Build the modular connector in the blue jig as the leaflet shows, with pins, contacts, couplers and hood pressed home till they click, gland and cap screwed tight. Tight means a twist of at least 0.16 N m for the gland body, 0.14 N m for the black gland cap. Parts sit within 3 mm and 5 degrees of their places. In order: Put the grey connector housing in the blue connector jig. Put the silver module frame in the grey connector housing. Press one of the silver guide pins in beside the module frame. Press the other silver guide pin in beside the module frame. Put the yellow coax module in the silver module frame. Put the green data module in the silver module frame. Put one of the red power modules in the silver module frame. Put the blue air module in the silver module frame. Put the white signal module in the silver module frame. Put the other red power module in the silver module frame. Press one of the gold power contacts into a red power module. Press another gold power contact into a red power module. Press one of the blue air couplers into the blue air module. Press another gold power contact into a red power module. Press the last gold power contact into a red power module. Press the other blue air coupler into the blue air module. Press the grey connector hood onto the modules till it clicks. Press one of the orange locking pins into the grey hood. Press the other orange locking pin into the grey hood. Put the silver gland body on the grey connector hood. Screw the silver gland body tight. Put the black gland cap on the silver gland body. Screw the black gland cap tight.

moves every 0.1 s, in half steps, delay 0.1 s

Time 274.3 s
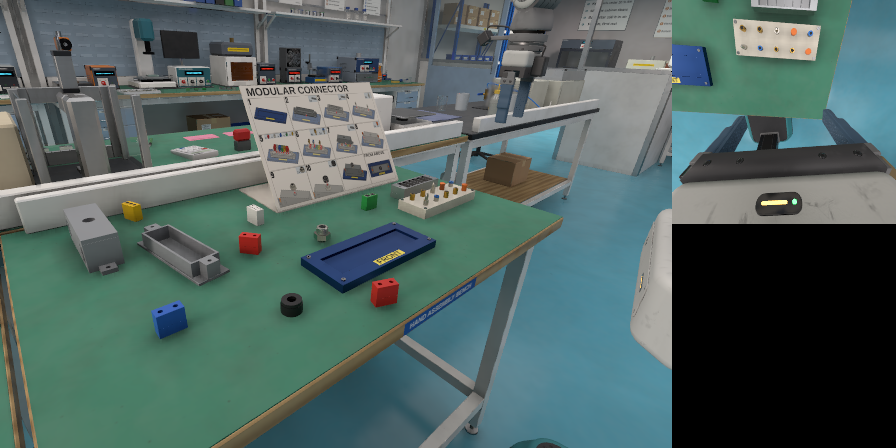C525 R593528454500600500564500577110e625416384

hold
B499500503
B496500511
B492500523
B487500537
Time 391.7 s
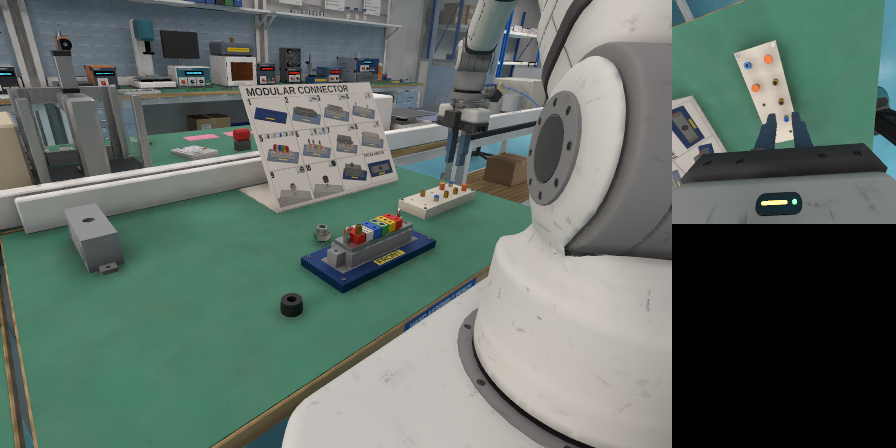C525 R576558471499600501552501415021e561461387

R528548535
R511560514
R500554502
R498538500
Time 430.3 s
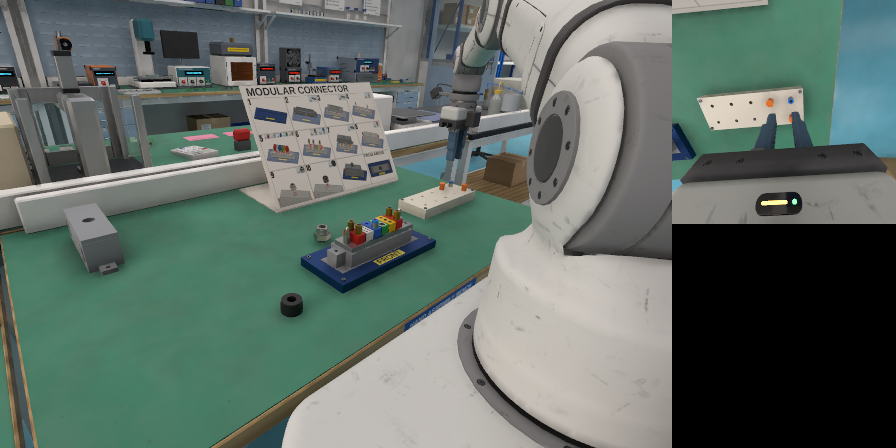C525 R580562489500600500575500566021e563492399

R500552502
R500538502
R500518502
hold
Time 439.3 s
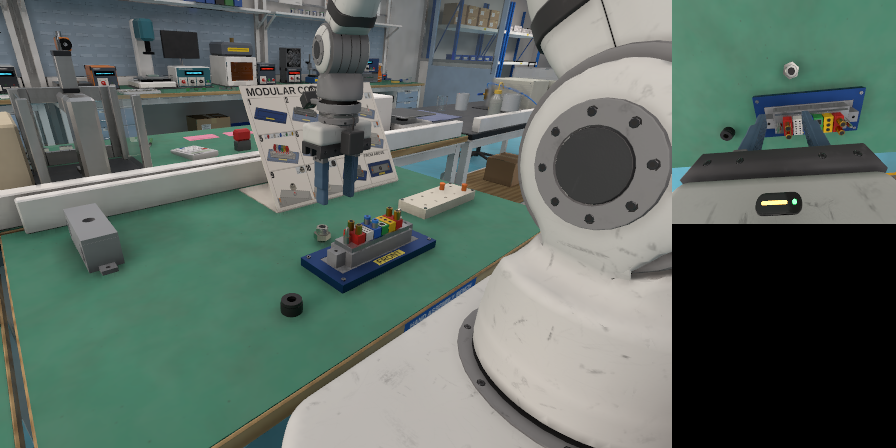C525 R496557402500600501575499566059e520426349

R393500496
R393500496
R393500496
R395500498
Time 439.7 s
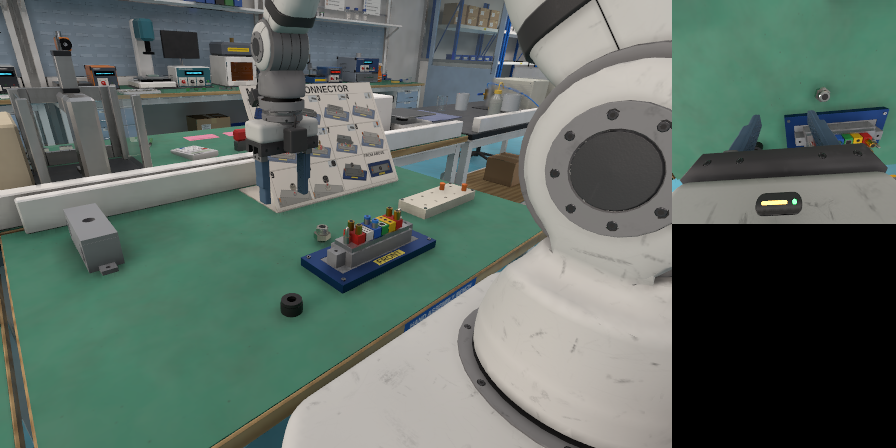C525 R473557402500600501575499566066e509431350

R395500498
R393500498
R393502496
R393502496
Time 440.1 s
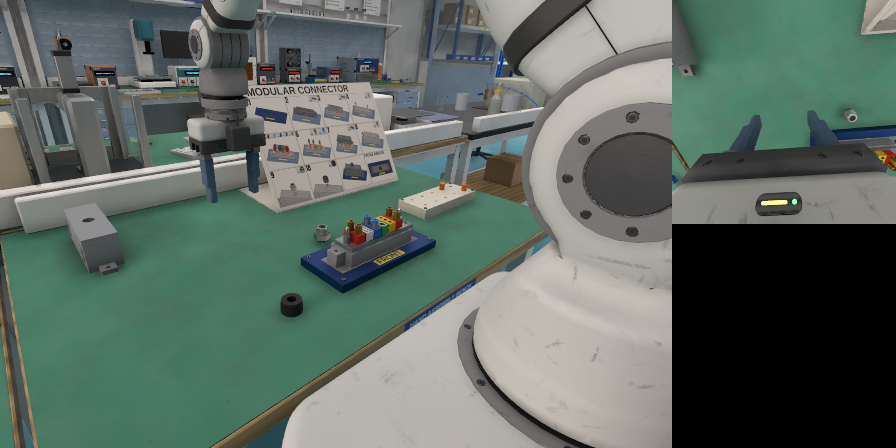C525 R451557401500600501575499566066e497437350

R395500496
R395500496
R395500496
R393500498
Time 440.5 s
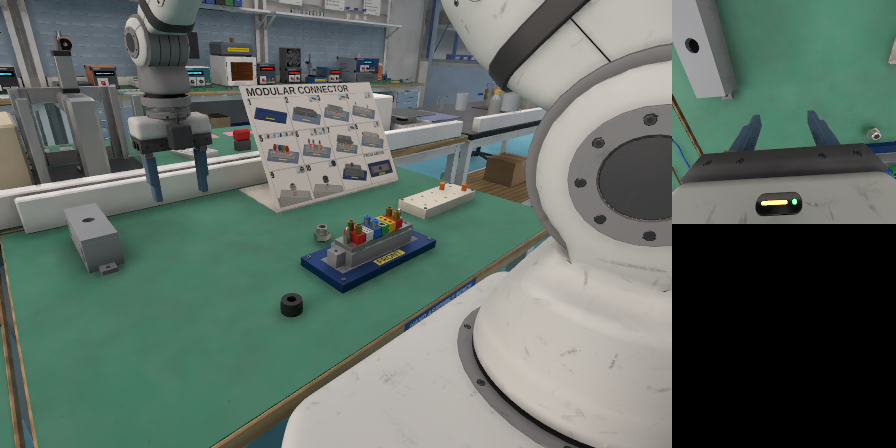C525 R429557401500600501575499566066e486447351

R393502498
R397504497
R401508496
R407512497
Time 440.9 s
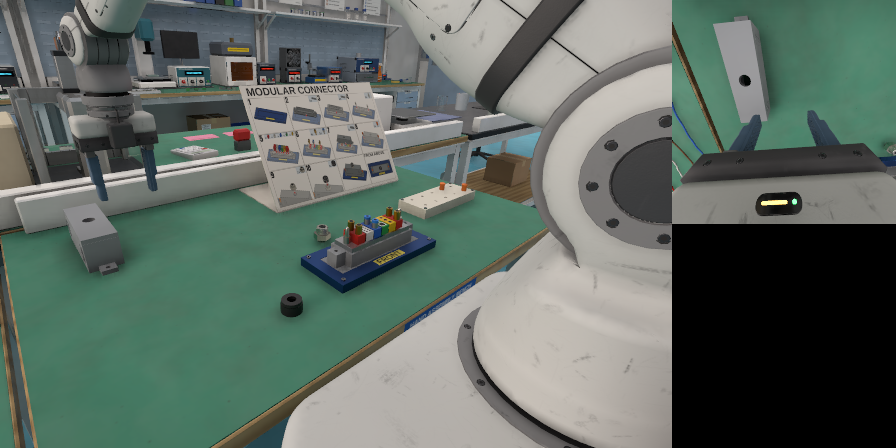C525 R405558400500600501575499566066e474460351

R426526497498500502500
R446540497
R471540500
R490532500
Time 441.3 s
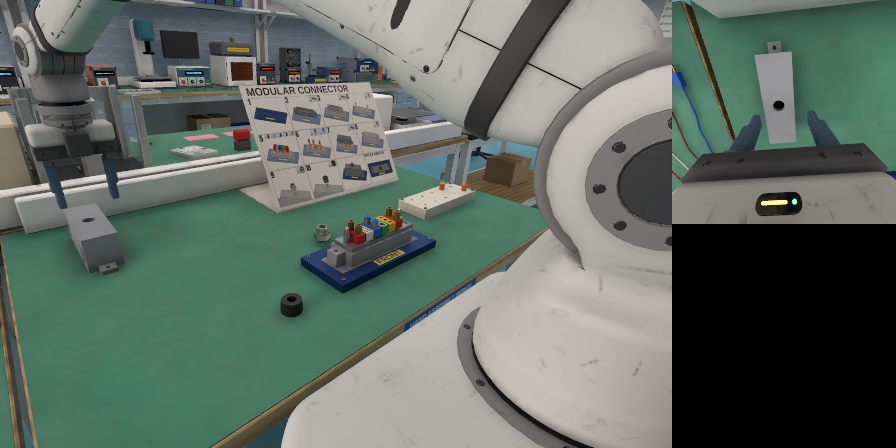C525 R393563400500600500575500566066e467474352

R500516500
hold
hold
hold
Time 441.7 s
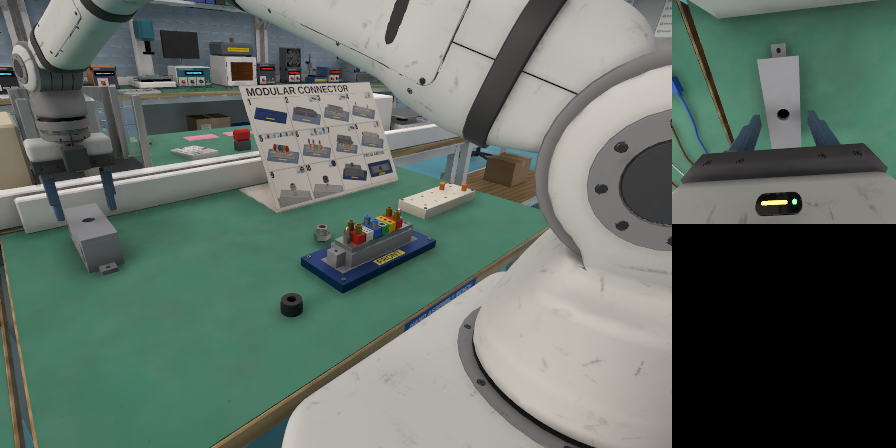C525 R393567400499600500575500566066e466475352

R500504500
R500512498
R500524498
R500530498
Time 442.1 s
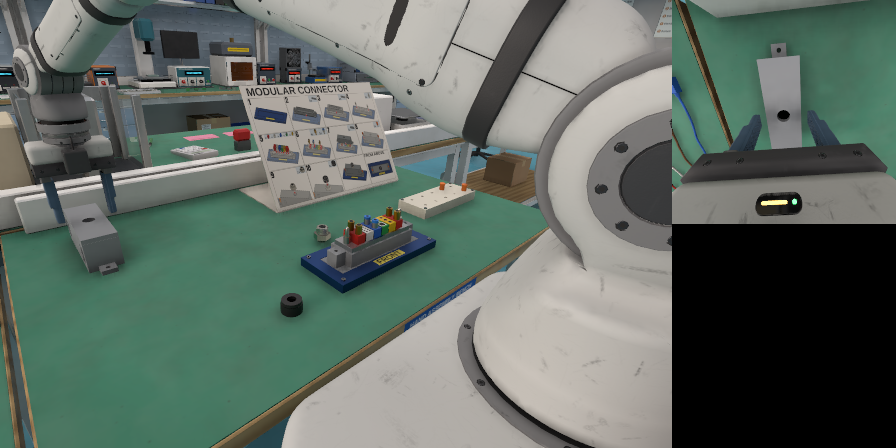C525 R393569400499600500575500566066e466477353

R498534500
R498534500
R500528500
R502516500
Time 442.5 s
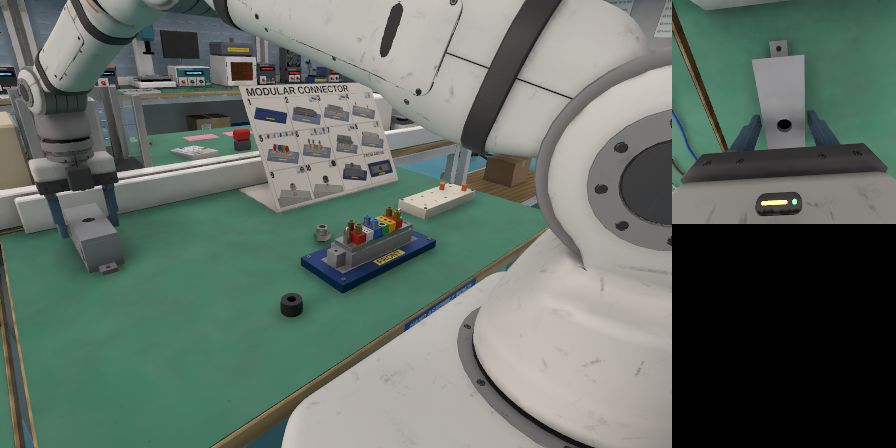C525 R392576400499600500575500566066e465481353

R502506500
hold
hold
R500500500500500500460
R500500500500500500460
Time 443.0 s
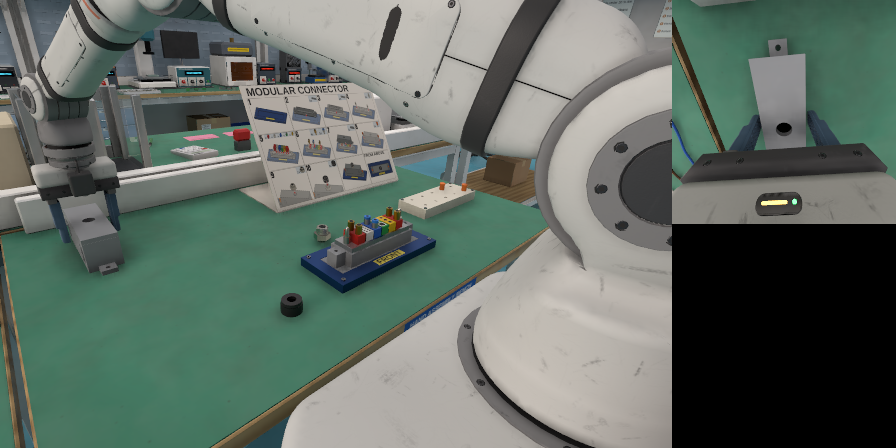C525 R393577400499600500575500566066e465481353

R500500500500500500460
R500500500500500500460
R500498500500500500460
R500498500500500500490
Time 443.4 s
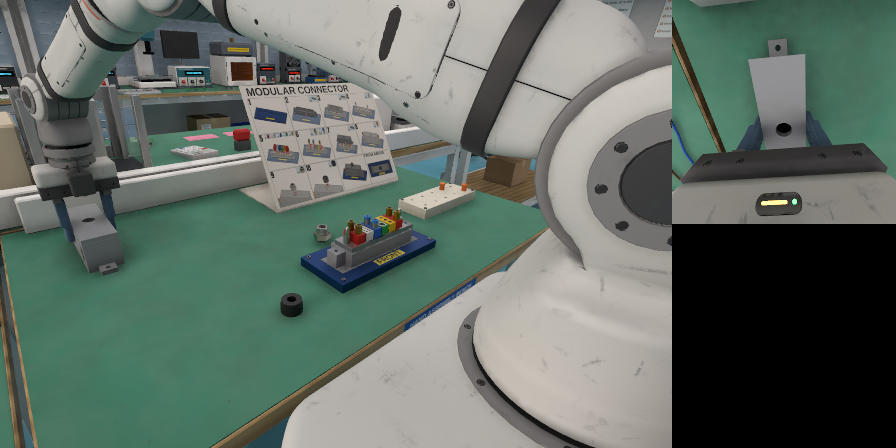C525 R393577400499600500575500566053e464481353

R500498500500500500490
R500498500500500500490
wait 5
R500488500
R500474500
R500448500
R502426498
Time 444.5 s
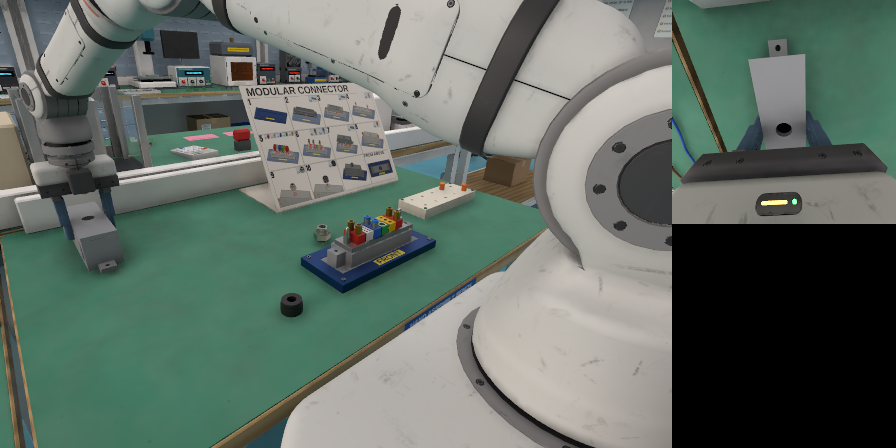C525 R392574400499600500575500566053e465479353

R500404498
R506396499500502500500
R533410501500512500500
R568436502500524500500
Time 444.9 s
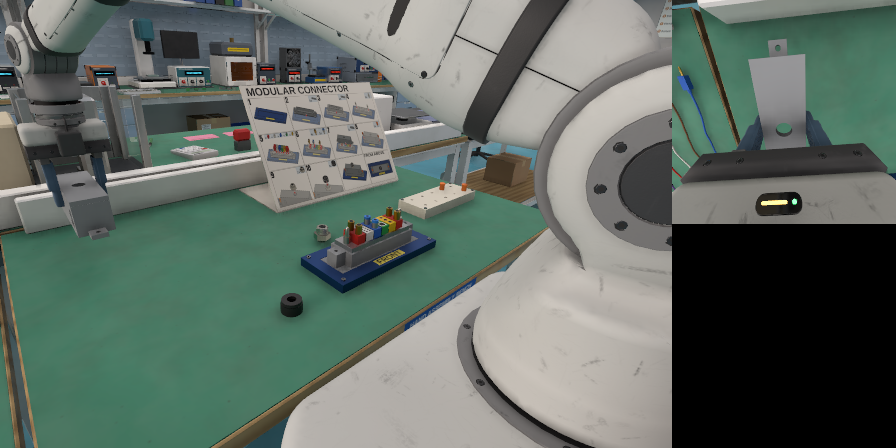C525 R393556400499600500576500565053e470467351

R593462503500532500500
R603478503500536500500
R607490504500536498500
R609494503500538498500
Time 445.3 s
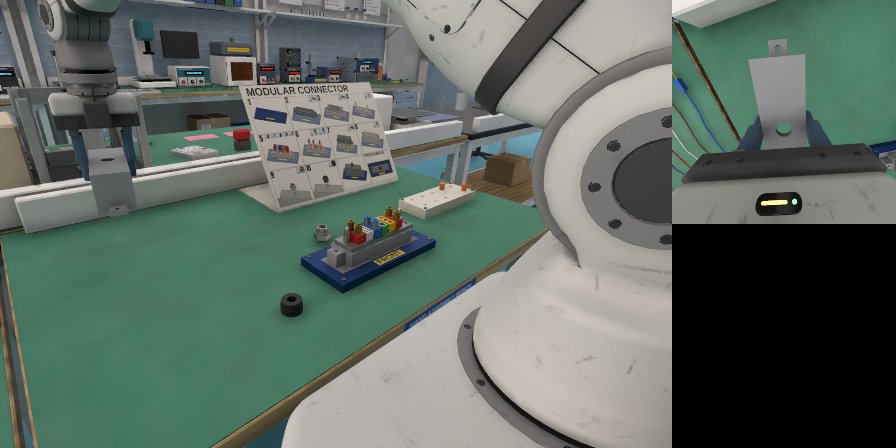C525 R415549400499600501590501543052e482449349

R609496501500538498500
R607496502500538500500
R607494504500538500500
R607496504500538500500
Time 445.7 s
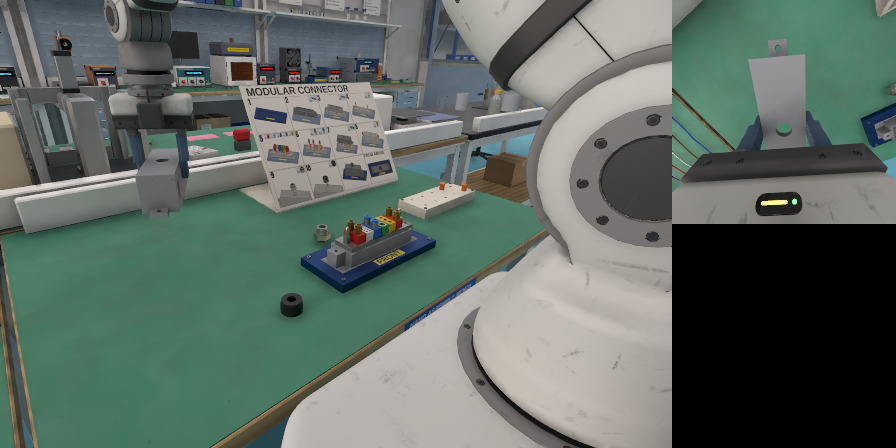C525 R437549401499600501599501516053e494438348

R607496502500536500500
R607496502500536498500
R607496502500538498500
R607496504500538500500
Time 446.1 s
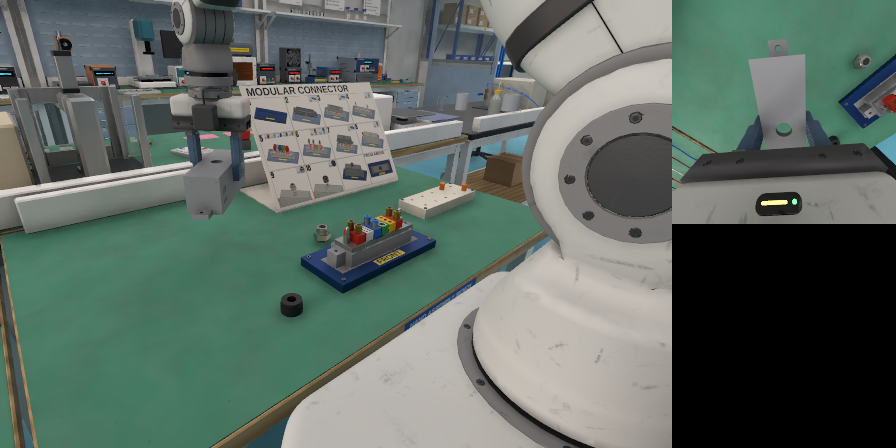C525 R457549401500600501600501493053e506430347

R607496504500538500500
R607496502500538500500
R607496502500538498500
R607496502500536498500
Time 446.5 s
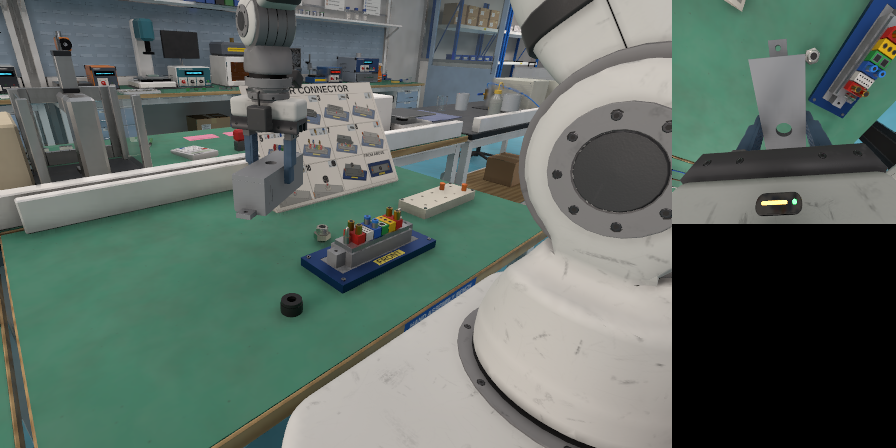C525 R479549402499600501594501466053e517425345

R607496504500536500500
R605498504500538500500
R601500503500536500500
R597504502500534500500
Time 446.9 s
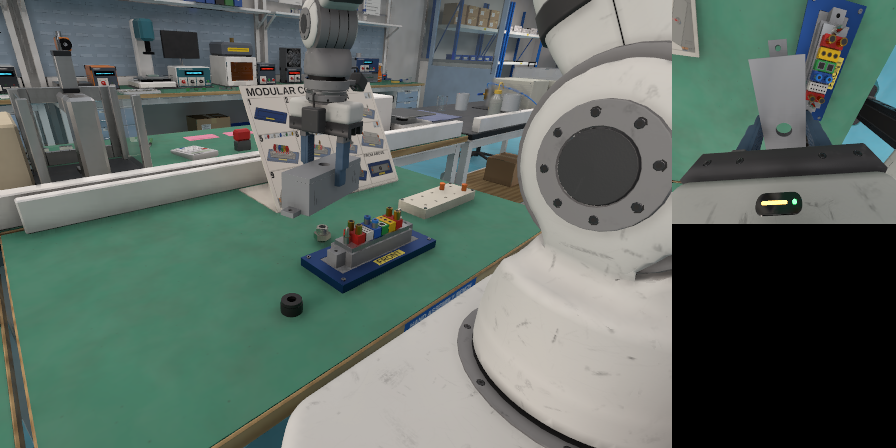C525 R501549402499600501581501442053e528422344

R588512502500530498500
R574522503500526498500
R546526503500516498500
R519524502500508500500
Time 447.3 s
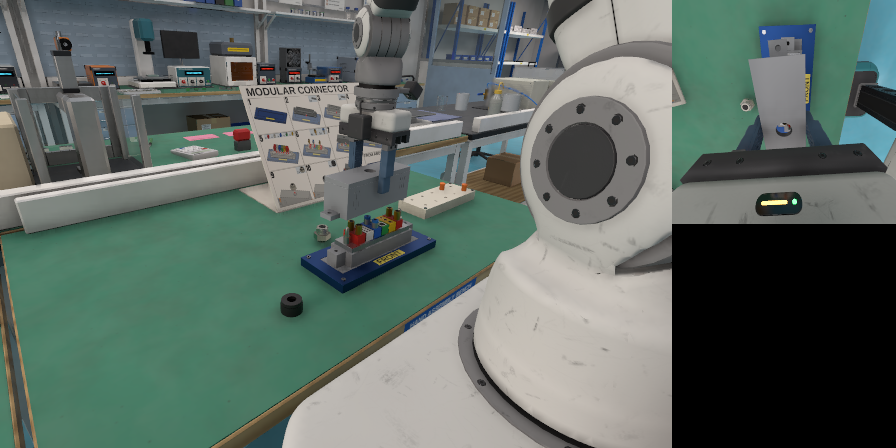C525 R518553402500600501568501426053e533422347

R504514501
hold
hold
R500496498
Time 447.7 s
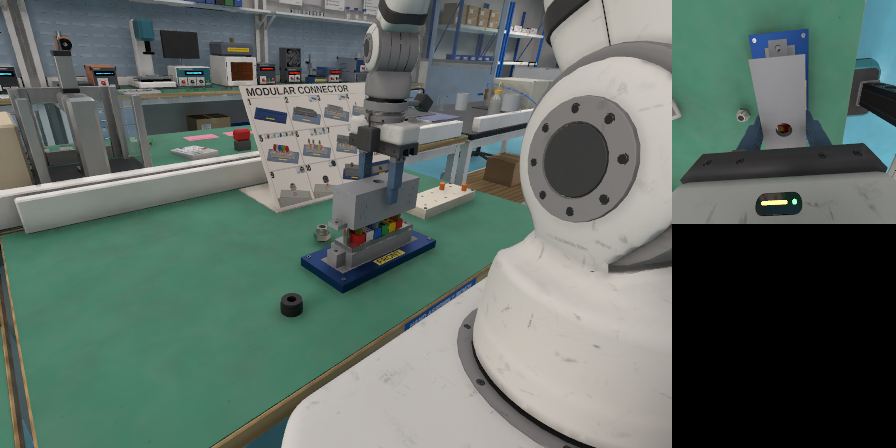C525 R519556403500600501566501425053e533423348

hold
hold
R500502500
R500510500
R500516500
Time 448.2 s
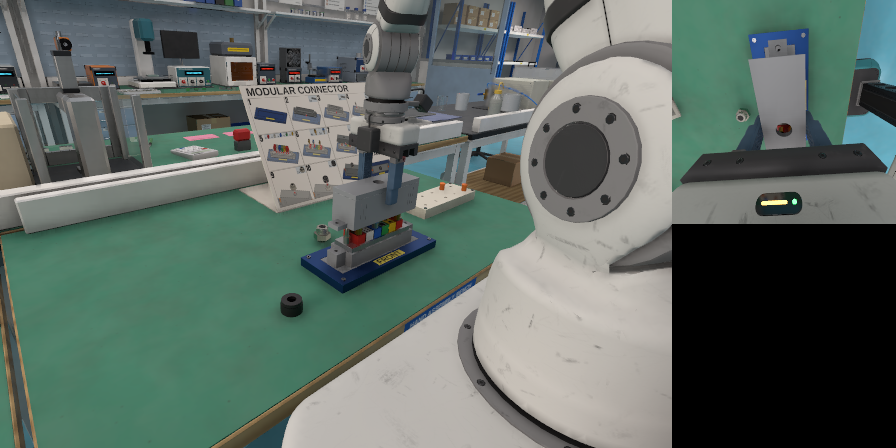C525 R519557403500600501566501425053e533423349

R500520500
R500520498
R500522498
R500522500
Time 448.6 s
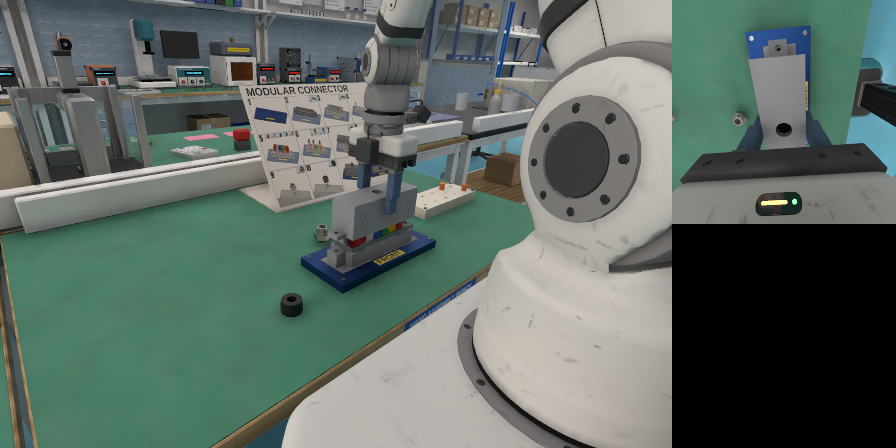C525 R519562403500600501566501425053e532425353

R502520500
R500516500
R500512500
hold
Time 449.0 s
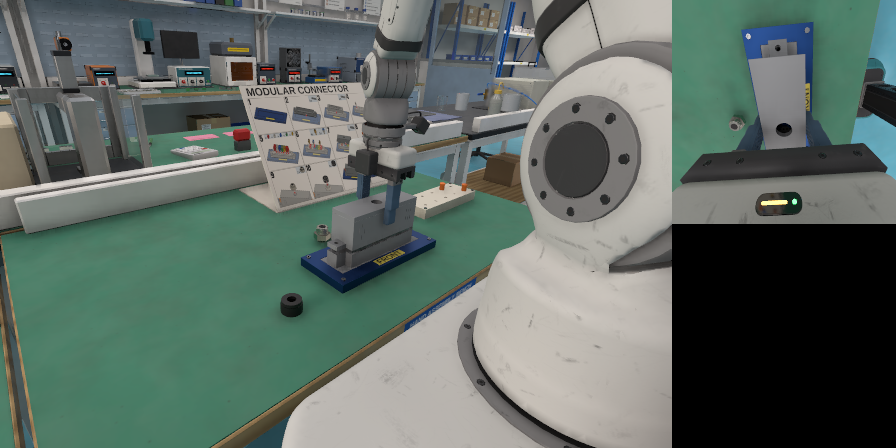C525 R519566403500600501566501425053e531428356

hold
hold
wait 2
R500500498
R500504498
